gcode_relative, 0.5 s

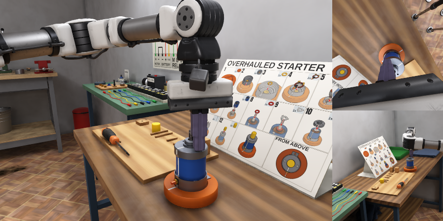R 595 -349 125, 1 -2 -100, -71 70 -2, 0. Camera 241 -568 298, 74 63 -25, 64 -77 -2

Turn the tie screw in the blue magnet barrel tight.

G91 G1 X1.4 Y-1.2 Z21.8 A0.3 B0.3 C26.3 S0.0
